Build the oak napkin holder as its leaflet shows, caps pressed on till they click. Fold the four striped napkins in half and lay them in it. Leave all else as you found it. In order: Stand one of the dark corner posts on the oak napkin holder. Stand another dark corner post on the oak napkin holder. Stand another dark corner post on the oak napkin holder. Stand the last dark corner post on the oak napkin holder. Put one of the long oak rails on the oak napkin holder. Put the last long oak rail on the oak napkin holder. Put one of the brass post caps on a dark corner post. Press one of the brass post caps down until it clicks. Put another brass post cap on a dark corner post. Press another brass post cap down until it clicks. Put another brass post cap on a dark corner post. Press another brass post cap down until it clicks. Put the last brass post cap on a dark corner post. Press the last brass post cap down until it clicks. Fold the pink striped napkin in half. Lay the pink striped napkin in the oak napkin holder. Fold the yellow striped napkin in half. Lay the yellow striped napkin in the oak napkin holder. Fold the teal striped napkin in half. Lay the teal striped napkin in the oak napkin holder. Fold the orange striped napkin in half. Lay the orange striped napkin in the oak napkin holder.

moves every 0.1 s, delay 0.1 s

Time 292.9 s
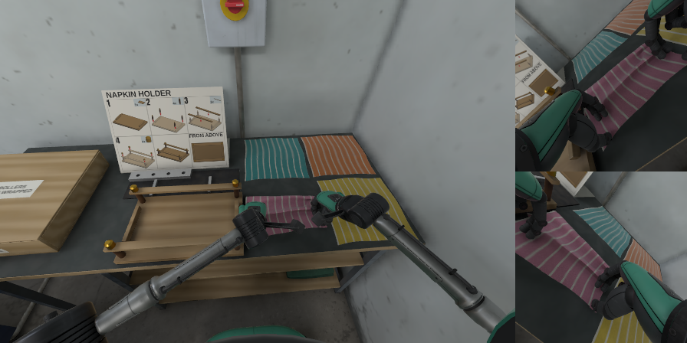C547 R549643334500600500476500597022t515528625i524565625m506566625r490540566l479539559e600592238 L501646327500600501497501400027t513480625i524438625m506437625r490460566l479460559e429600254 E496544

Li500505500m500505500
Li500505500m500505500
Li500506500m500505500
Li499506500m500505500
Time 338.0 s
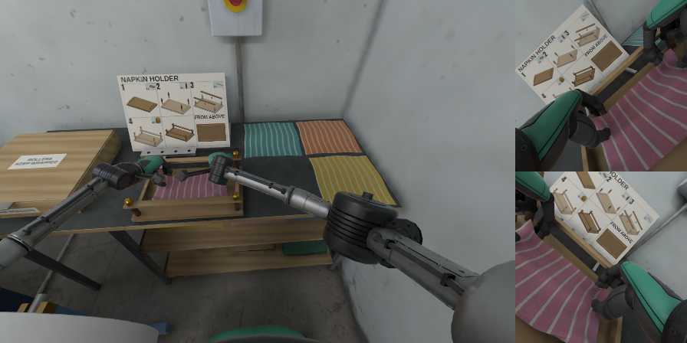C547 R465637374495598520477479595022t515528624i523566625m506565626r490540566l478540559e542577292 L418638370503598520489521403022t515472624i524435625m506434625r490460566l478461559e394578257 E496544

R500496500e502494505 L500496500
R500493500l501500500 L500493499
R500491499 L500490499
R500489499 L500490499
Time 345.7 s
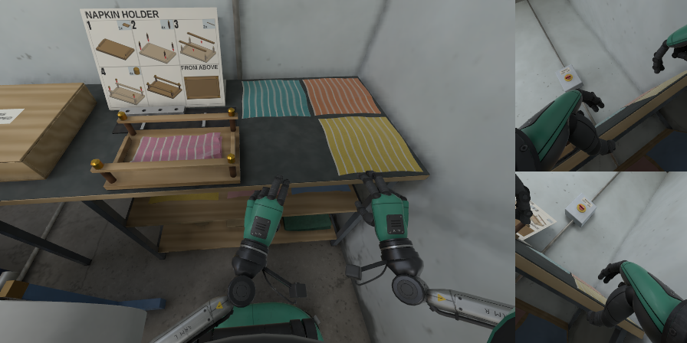C553 R567612318498550586499414550066t515507624i524587625m506587626r490540566l479539559e624556229 L514612315527550582484587453066t515494625i524413625m506413625r490460566l478461559e425602219 E496544

Re491515471
Re488518466
Re484520463
Re480521462
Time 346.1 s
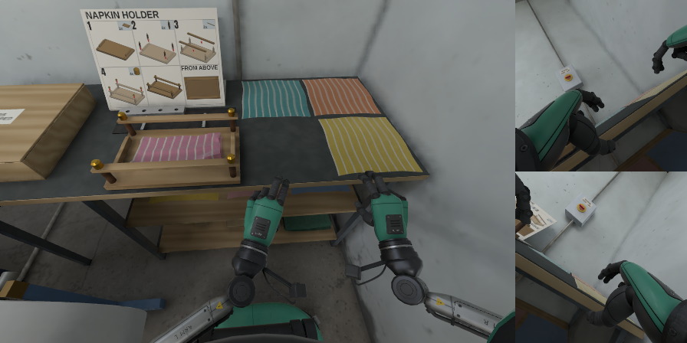C553 R567612319498550586499414550066t515507624i524587625m506587626r490540566l479539559e621562218 L514612315527550582484587453066t515494625i524413625m506413625r490460566l478461559e425602219 E496544

R500500499e475521462
Re471522464
R501500499e468521466
R501500500e466521470
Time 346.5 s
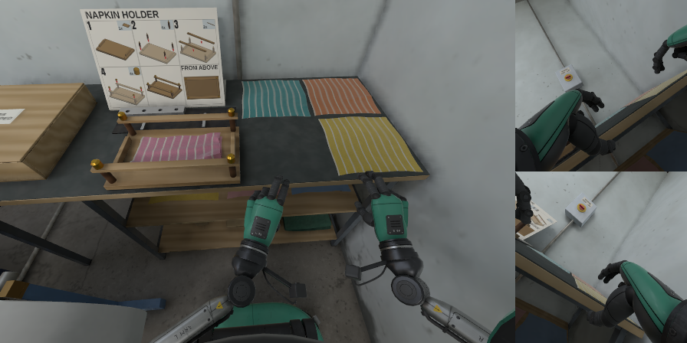C553 R567612318498550587499413550066t515507624i524587625m506587626r490540566l479539559e611571202 L514612315527550582484587453066t515494625i524413625m506413625r490460566l478461559e425602219 E496544

Re465519474
R500501500e466517479
Re469514484
R500501499499500500500
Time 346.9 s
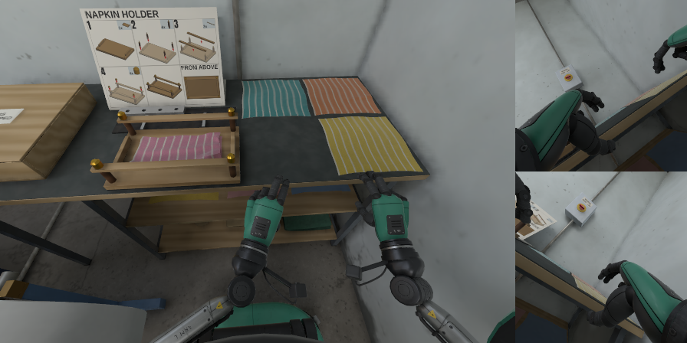C553 R568612319498550587499413550066t515507624i524587625m506587626r490540566l479539559e596579191 L514612315527550582484587453066t515494625i524413625m506413625r490460566l478461559e425602219 E496544

hold
R500500500500500500500
hold
hold
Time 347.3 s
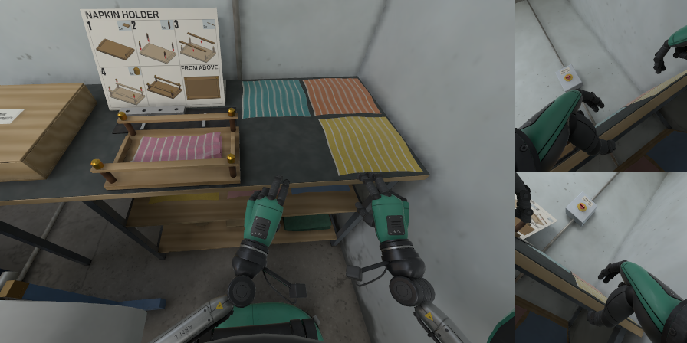C553 R568612318498550586499414550066t515507624i524587625m506587626r490540566l479539559e592581189 L514612315527550582484587453066t515494625i524413625m506413625r490460566l478461559e425602219 E496544

hold
R502500500499501500500
R506502501498502500500
R510505502496504499500e496502498
R515507503494506499500e495502498
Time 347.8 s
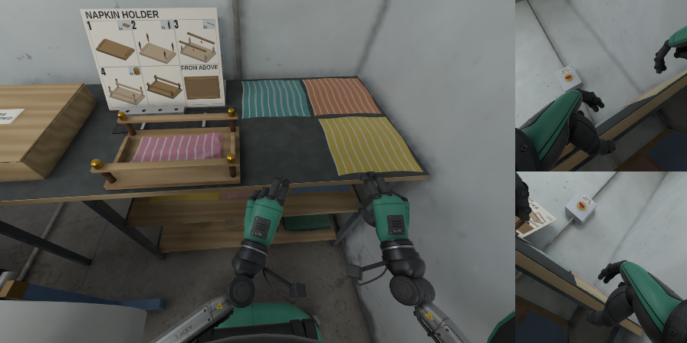C553 R569613319499551586499414551066t515507624i524587625m506587626r490540566l479539559e591581189 L514612315527550582484587453066t515494625i524413625m506413625r490460566l478461559e425602219 E496544

R518509502493507499500e493503497
R520510501492507499500e491503496
R521512500490506499500e489504496
R520511499490505500500e487504495
